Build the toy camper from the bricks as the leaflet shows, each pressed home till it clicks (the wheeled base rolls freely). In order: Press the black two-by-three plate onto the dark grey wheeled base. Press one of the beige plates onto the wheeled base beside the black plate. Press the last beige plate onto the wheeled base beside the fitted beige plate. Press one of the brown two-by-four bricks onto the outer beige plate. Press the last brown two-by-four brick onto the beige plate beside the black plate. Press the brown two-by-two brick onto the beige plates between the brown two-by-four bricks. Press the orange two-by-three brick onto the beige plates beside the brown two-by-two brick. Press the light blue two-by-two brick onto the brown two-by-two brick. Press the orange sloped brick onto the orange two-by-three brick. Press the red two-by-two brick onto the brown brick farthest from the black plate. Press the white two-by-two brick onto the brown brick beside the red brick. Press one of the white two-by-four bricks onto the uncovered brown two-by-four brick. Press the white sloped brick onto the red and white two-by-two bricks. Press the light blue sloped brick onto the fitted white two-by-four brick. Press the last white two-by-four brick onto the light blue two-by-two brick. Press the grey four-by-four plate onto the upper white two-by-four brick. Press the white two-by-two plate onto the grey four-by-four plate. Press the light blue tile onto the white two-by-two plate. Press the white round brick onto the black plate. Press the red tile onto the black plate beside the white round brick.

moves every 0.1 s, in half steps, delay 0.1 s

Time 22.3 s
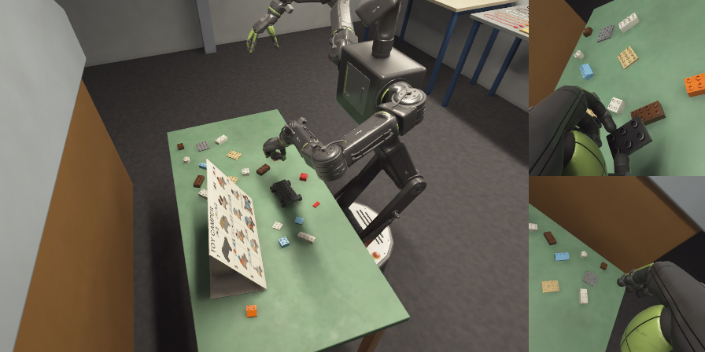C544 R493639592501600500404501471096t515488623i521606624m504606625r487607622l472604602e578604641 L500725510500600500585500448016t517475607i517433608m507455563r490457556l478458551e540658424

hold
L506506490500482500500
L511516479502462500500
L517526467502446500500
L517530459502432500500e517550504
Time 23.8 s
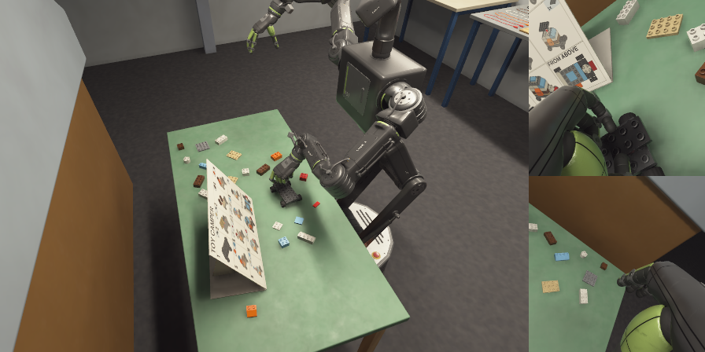C544 R493639592501600500404501471096t515488623i521606624m504606625r487607622l472604602e578604640 L506745493498600504590500543016t517475607i517433608m507455563r490457556l478458551e550682429

L500500500
L498510500502502500500
L496520501504504499500
L498518499
L500510498
L502504500
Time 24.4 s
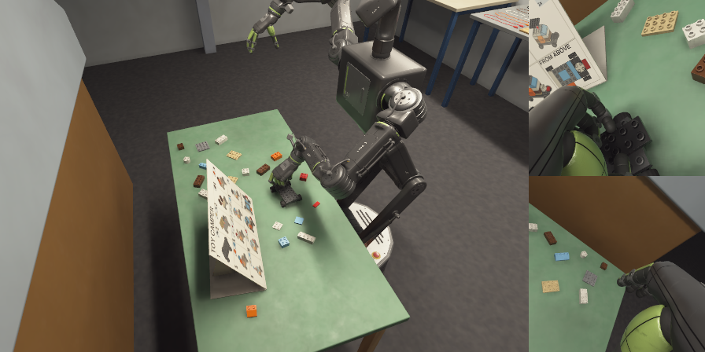C544 R493639592501600500404501471096t515488623i521606624m504606625r487607622l472604602e578604640 L505748494498600506591499541016t517475607i517433608m507455563r490457556l478458551e550683429

L502504500
hold
hold
L501512498t500490495i502511496
L501522498501500498500t500486493i502514494
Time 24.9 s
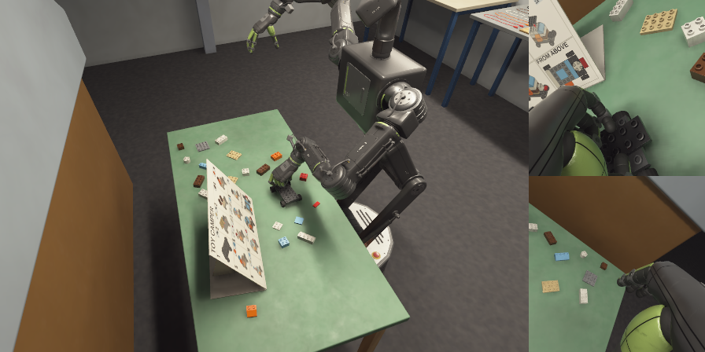C544 R493639592501600500404501471096t515488623i521606624m504606625r487607622l472604602e578604640 L505750494498600506591499541016t517475607i517433608m507455563r490457556l478458551e551684429

L501528498503500495500t500485493
L503534495t501485495i503515494
L504536491499500494500
L506532490499500494500
L506520490499500496500e500500502
